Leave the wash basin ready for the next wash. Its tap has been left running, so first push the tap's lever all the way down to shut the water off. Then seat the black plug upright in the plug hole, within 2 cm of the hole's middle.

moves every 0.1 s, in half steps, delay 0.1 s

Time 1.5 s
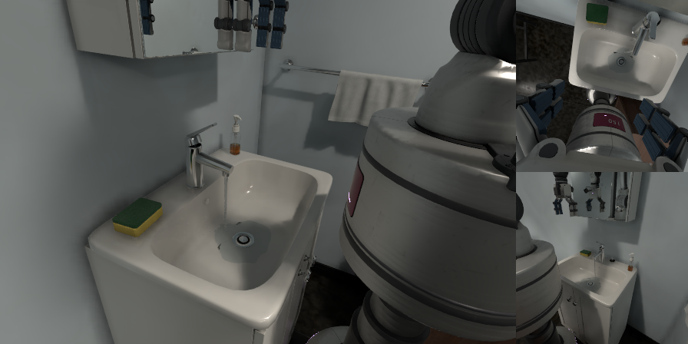C528 R498507368500600500541500591120e568402355

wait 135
R494510515501502507460
R484522532503504515460
R474536554506506526460
R468546567511506534460
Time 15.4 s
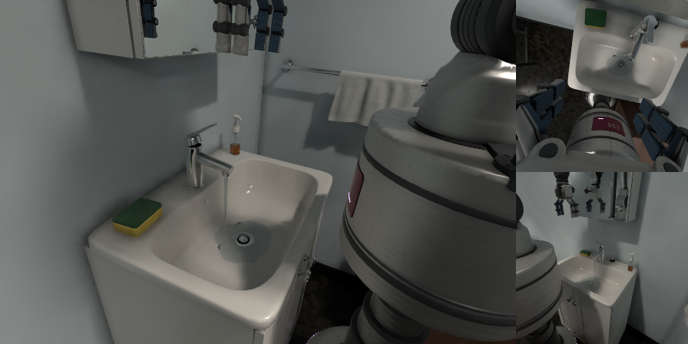C528 R497509371495600501543501590117e568402356

R466552575514506537460
R464554578516506536460
R463556580518506537460
R461560579521504537460
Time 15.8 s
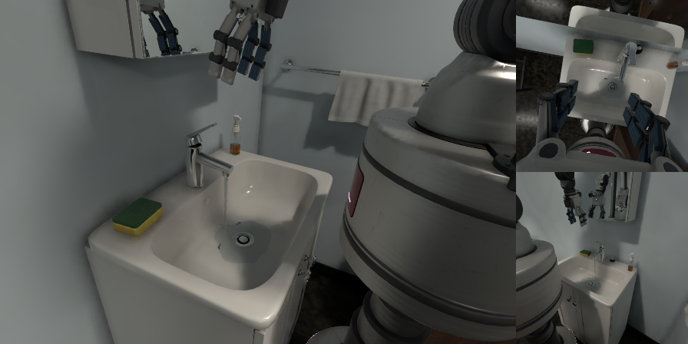C528 R490519386472596509546505589083e565403359

R460562576524504536460
R457564577524504536460
R457566581523504533460
R457566574520504529460
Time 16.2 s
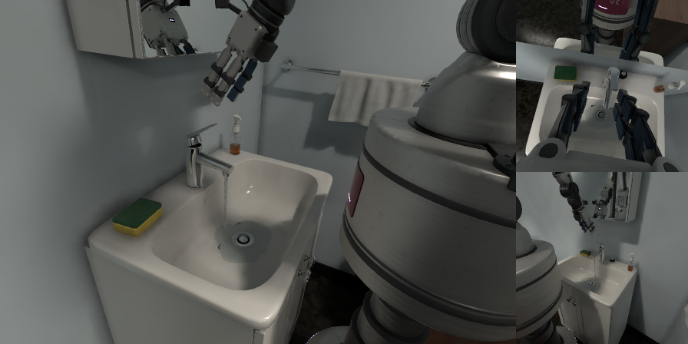C528 R481534403448582525547503588041e547411371

R462556557518502521463
R469540535511500513500
R482520515506500506500
hold
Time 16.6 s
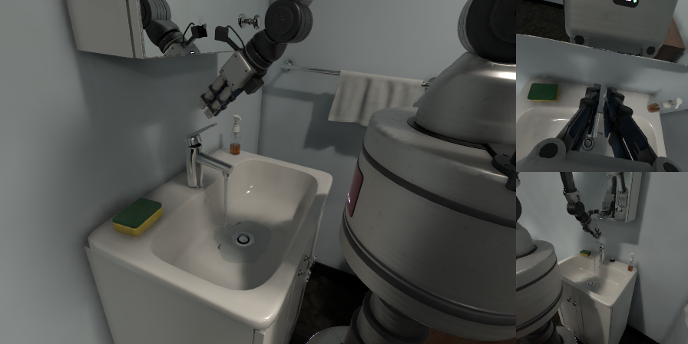C528 R474544413439572533548501588010e536419379

R500500500
hold
hold
hold
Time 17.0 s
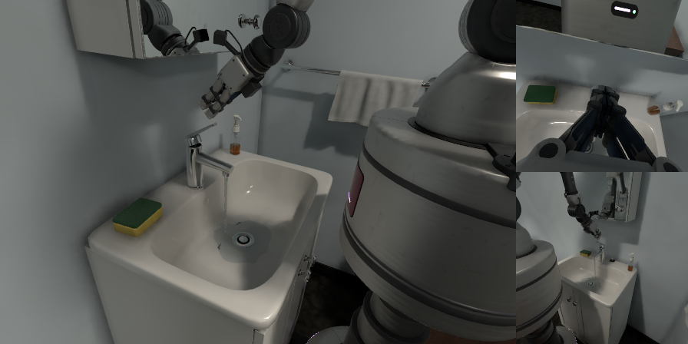C528 R474544414438571534548500588000e535421380

R500516500
R503532499
R506546497
R509544496
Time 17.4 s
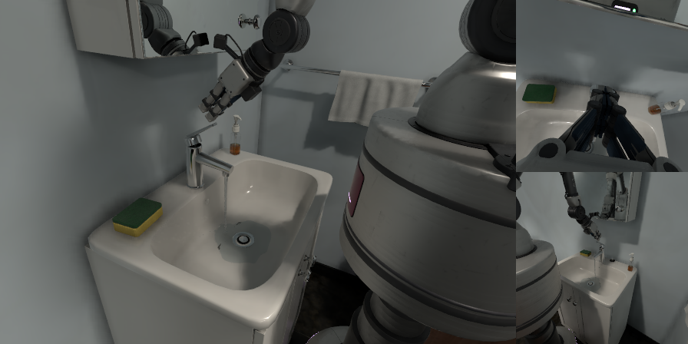C528 R474549414438571534548500588000e531424382

R515538494
R515530494
R509518496
R504508497500502500500
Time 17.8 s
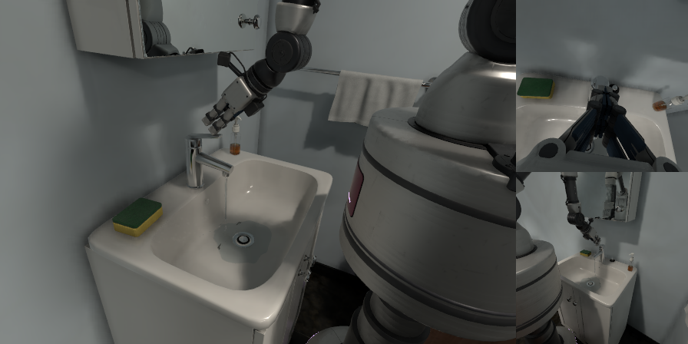C528 R476555413438571534548500588000e527429384

hold
hold
hold
R505488503
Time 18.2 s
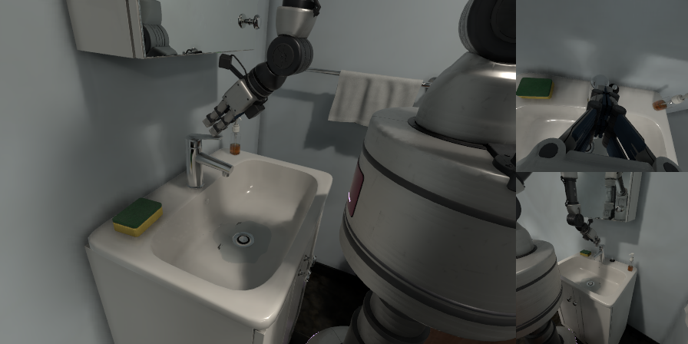C528 R476555413438570535549500587000e527429384

R509470512497502496533
R510458544497504494500
R509470574494504490500
R502502592494500490500
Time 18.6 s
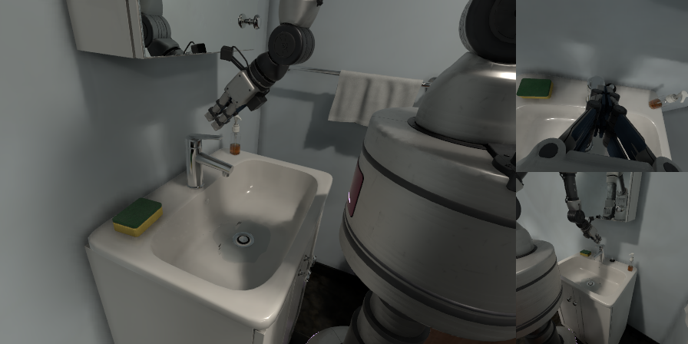C528 R478551416440572535550500586003e532424384

R498538590492496489500
R491568575493488487500
R485584556495482488500
R478596536495478488500
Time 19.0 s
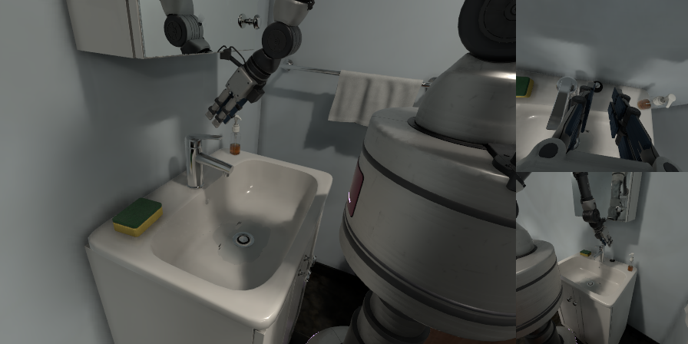C528 R477559435446579528546500589039e533433399

R475602520495478488500
R470602509497480489500
R472596501497484489500
R475578495496488491500
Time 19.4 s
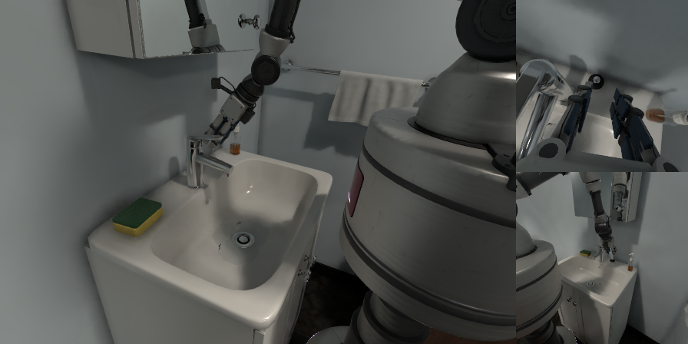C528 R472579439449584517532500595039e526451407

R481554494497494494500
R489528496499498497500
hold
hold
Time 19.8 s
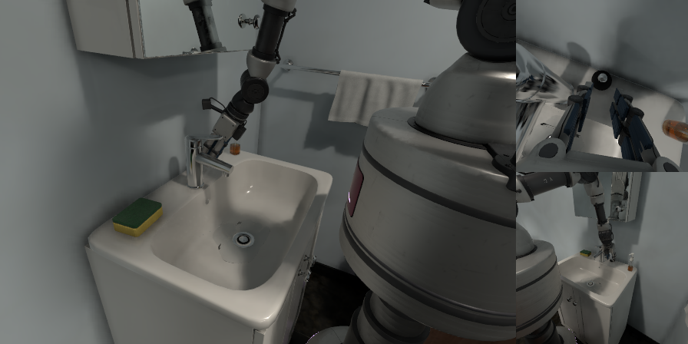C528 R469589439452587514528500596039e523457408

hold
hold
R487508502499498497500
R477516505500498496500
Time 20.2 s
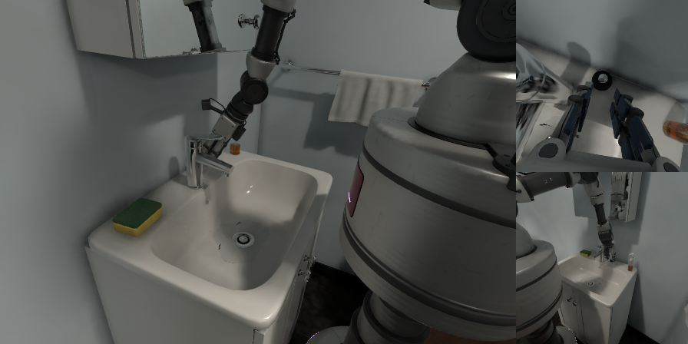C528 R469589439452587514528500596039e522458408

R469524506500498496500
R469526506500498496500
R474524506499498497500
R479520505
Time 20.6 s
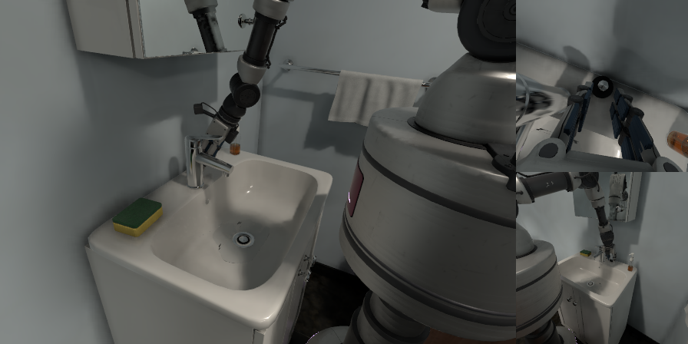C528 R463593440454588513527500596039e520463408

R489512503
hold
hold
R502500501500500500461
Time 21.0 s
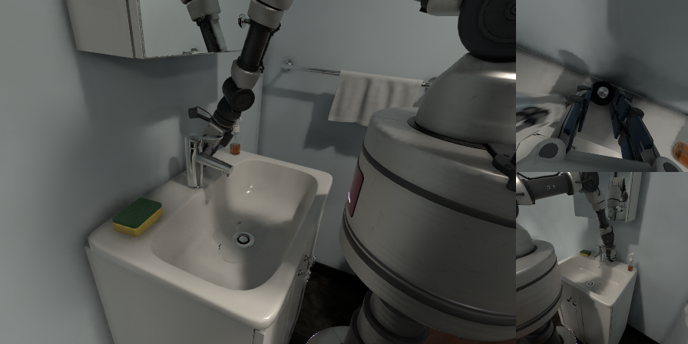C528 R461596440455588513526500596039e519466408

hold
hold
hold
hold
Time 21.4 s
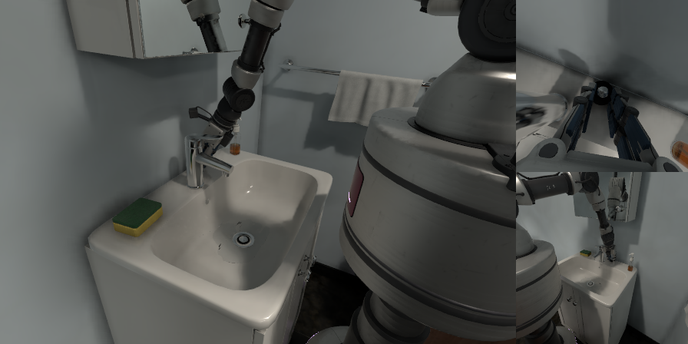C528 R461596440455588513526500596024e519466408

hold
hold
hold
R510490499
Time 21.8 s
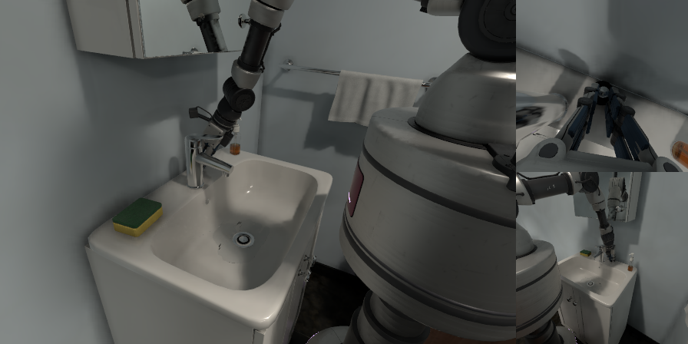C528 R461596440455588512526500596019e519466408

R523480496
R545468497501502503500
R566468496
R586472493501498503500
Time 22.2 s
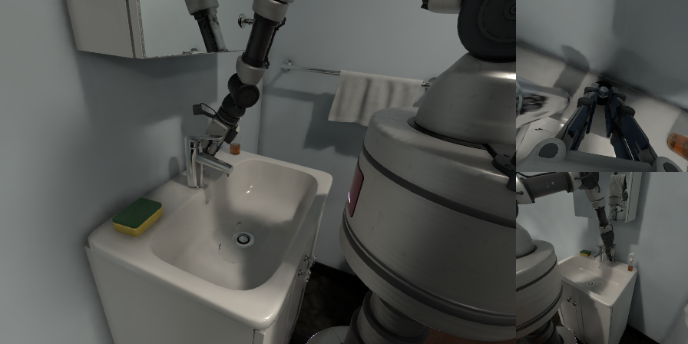C528 R467591440454588513527500596019e523459409

R599482486501494503500
R604500477501488503500
R599518466499482502500
R584540451498474499500
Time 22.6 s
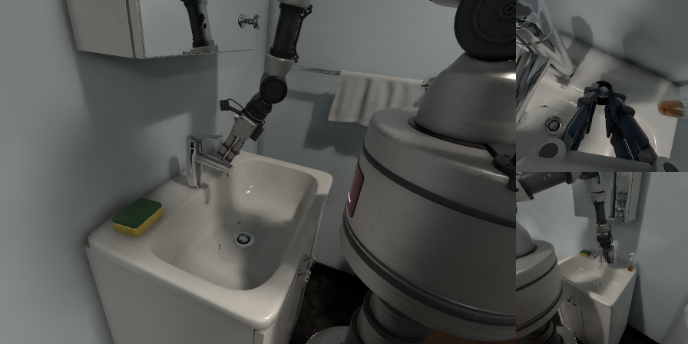C528 R484588437452587512523499597019e530453413

R567558441498468499500
R546570437499464497500
R533574436499462497500
R522578435499462497500
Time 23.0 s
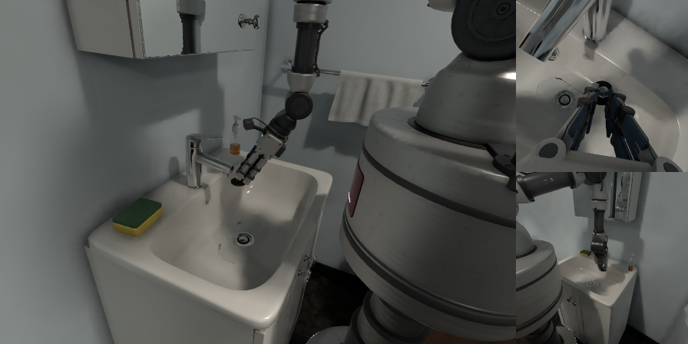C528 R499599426451587501502500600019e534461420

R518580430501464498500
R516582429501468498500
R512576436501474498500
R511564447499482497500
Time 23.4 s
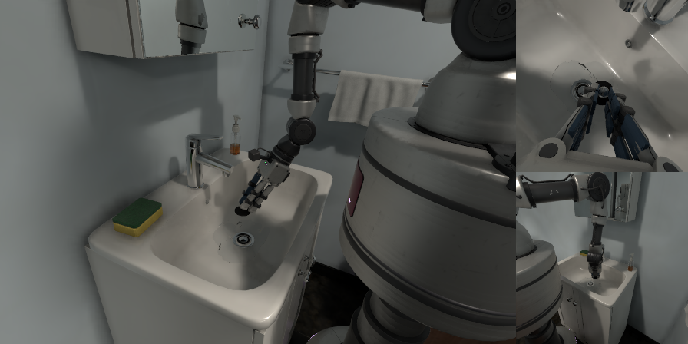C528 R503617410454588488475500597019e529481422

R508546461501490498500
R504524480
R502508492500498500500
hold
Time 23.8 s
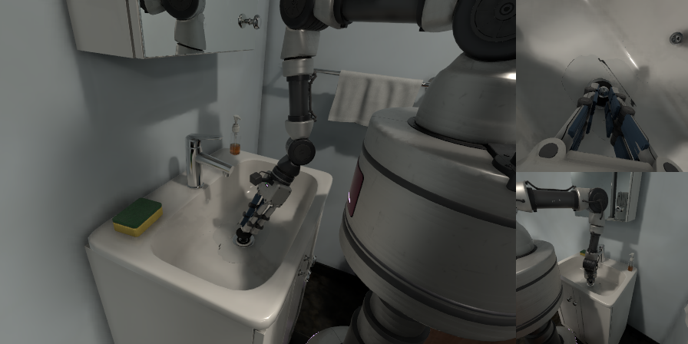C528 R504625404455588486469500595019e527487420

hold
hold
R499508502
R499518502
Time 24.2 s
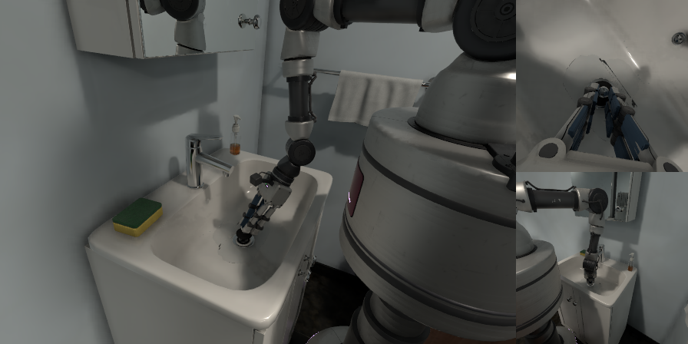C528 R504625404455588485468500595019e527487420

R500522500
R500520500
R500518500
R500514500
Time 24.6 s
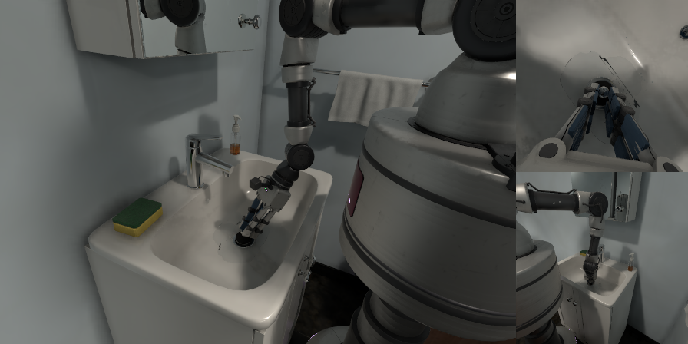C528 R504629404455588485468500595019e527492420

R500510500
hold
hold
R500504500501500498515
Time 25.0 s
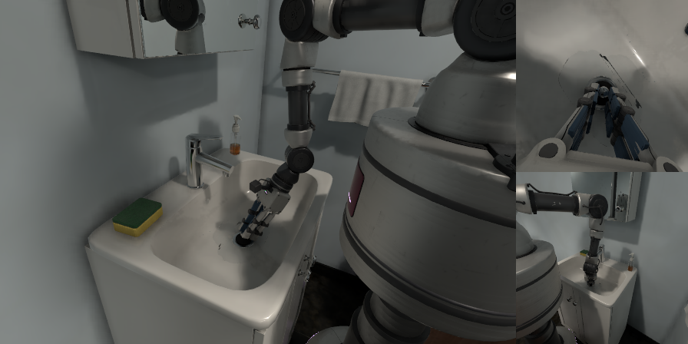C528 R504631404455588485468500595019e527492420

hold
hold
hold
R503496499500500500536
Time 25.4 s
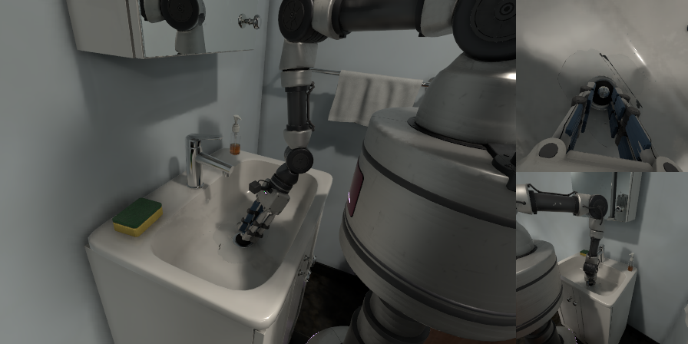C528 R504631404456588485468500595034e526493420

R504482500
R508464502500502500500
R513440505500504500500
R521420507500506500500
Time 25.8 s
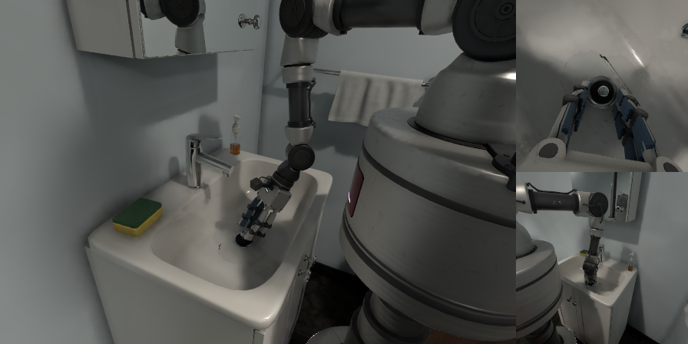C528 R505628404455588485469500595053e527489421

R526408510500508500500
R533404511500508500500
R533406511500508500500
R533410511498508499500
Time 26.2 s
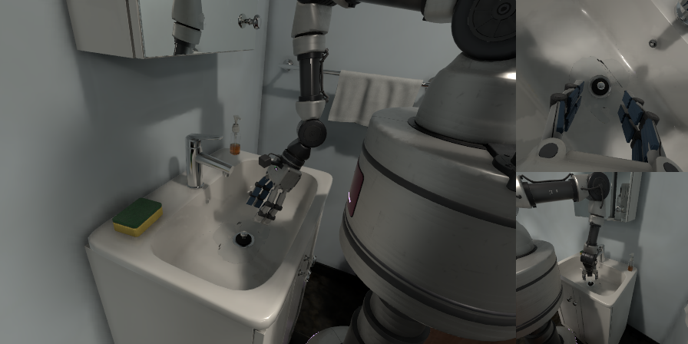C528 R510610406455588488473499596070e532472422

R527426508497508501500
R519448506
R510474503500502500500
hold
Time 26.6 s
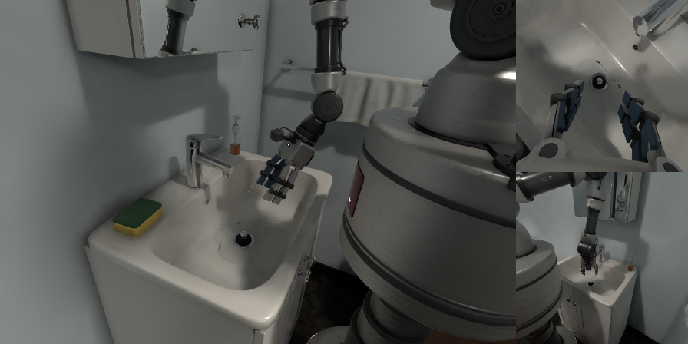C528 R516594407454588490478500598070e540455422

R501500498
hold
hold
hold
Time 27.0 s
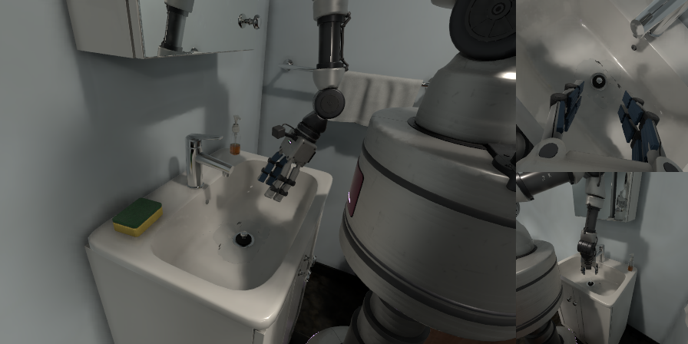C528 R516594407454588490478500598070e540455422

hold
hold
hold
hold
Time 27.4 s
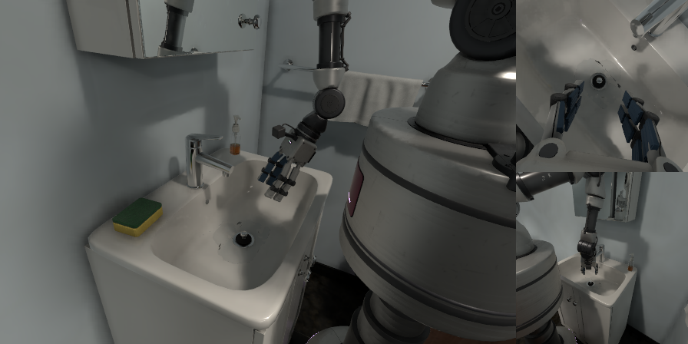C528 R516594407454588490478500598070e540455422

hold
hold
hold
hold
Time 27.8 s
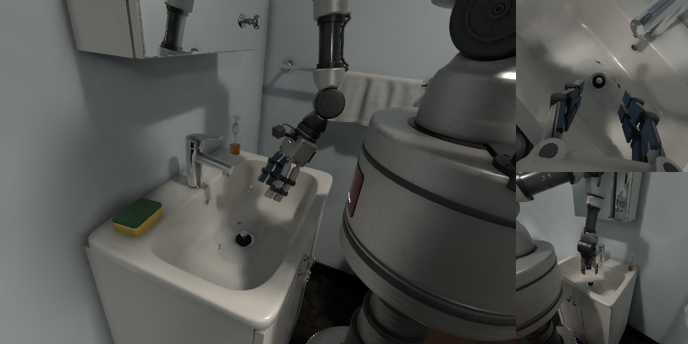C528 R516594407454588490478500598070e540455422

hold
hold
hold
hold
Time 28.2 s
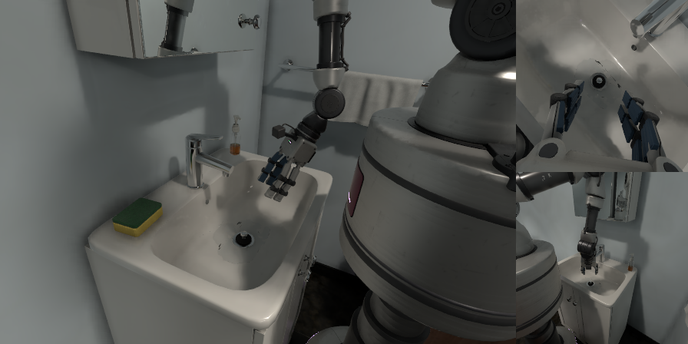C528 R516594407454588490478500598070e540455422

done
